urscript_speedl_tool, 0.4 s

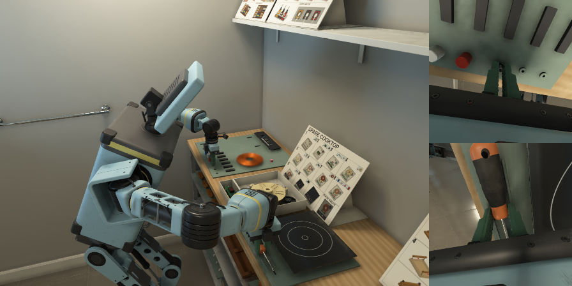R 137 829 884, -1 100 5, 96 -1 28, 26. L -42 824 1549, 0 100 0, 28 0 -96, 8. Base. Camera 855, -2 42 91, 100 4 0

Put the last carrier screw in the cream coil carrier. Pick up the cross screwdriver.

speedl(in_tool([0.001, 0.000, 0.000, 0.00, 0.00, 0.00]), a=5) # right
rq_move(255) # right
speedl(in_tool([0.006, 0.016, -0.106, 0.00, 0.00, 0.00]), a=5) # left
rq_move(255) # left
set_base([0.000, 0.000, 0.000])
